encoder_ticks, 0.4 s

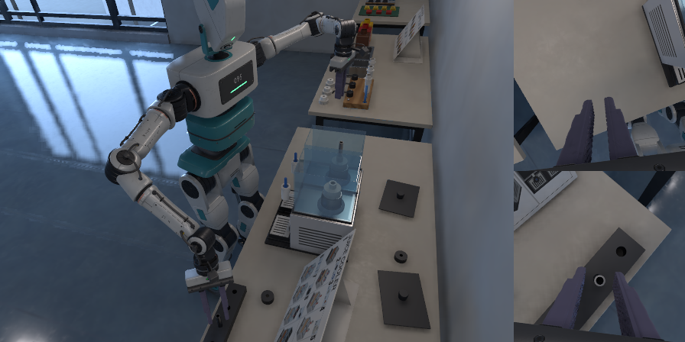R joints 86 76 -118 81 74 -45 59, 461 -598 802, 25 -23 -94, -67 -74 1, 38. L joints 113 60 -94 106 106 -102 -133, 420 300 1100, 0 0 -100, 0 -100 0, 16. Torso joints 398. Base. Camera 922 -961 1809, -47 62 -63, 83 56 -6
3021,2910,700,2971,2889,1531,2722,38,3335,2735,982,3253,3254,882,533,16,398,0,0,2048

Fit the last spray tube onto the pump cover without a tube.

3007,2904,698,2963,2888,1550,2728,38,3335,2735,982,3253,3254,882,533,16,398,0,0,2048
